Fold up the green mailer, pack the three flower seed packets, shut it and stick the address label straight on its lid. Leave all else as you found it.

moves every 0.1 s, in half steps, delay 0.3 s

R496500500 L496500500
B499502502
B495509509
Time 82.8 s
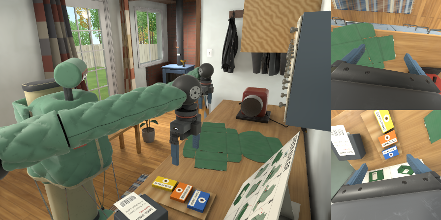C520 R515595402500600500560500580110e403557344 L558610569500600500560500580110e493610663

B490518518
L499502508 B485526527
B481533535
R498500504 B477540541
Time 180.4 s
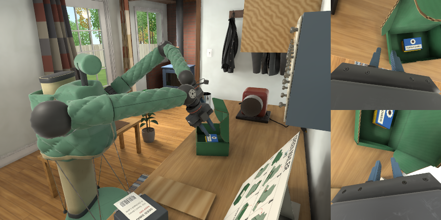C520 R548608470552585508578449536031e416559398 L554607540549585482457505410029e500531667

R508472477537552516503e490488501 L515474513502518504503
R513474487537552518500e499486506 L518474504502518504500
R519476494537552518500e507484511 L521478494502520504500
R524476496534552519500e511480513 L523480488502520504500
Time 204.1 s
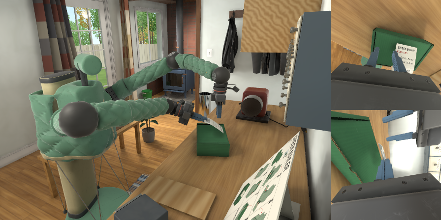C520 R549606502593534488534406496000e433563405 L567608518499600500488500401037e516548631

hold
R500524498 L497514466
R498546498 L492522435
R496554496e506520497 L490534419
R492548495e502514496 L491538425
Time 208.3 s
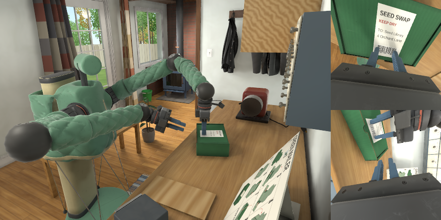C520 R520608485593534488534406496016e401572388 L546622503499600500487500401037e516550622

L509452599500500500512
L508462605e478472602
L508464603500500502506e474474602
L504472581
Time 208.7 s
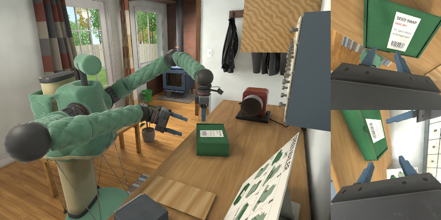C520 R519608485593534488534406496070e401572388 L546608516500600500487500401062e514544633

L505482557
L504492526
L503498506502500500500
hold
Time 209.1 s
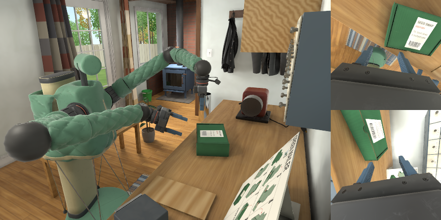C520 R519608486593534488534406496070e401572388 L547601536500600499487499401070e510541652

hold
hold
hold
L500504496
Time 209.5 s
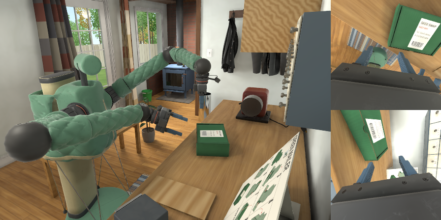C520 R520608485593534488534406496070e401572388 L547600538499600500487500401070e509540656

R500504498 L501504494
hold
R502504498
hold
hold
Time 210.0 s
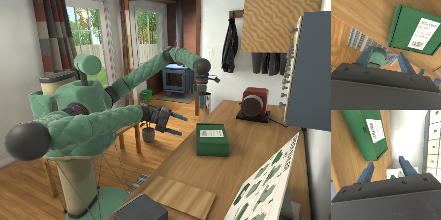C520 R519608486593534488534406496070e401572388 L547600538499600500487500401070e509540656

hold
hold
hold
hold
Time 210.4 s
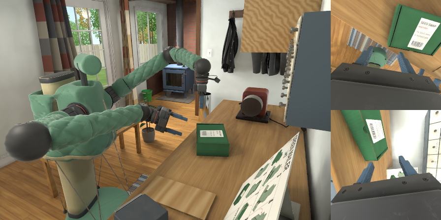C520 R520608486593534488534406496070e401572388 L547600538499600500487500401070e509540655

hold
hold
hold
hold
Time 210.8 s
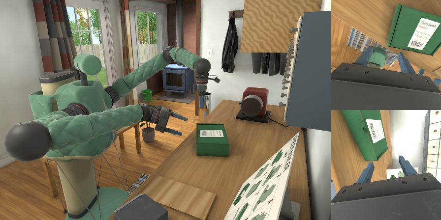C520 R520608486593534488534406496070e401572388 L547600538499600500487500401070e509540655

done
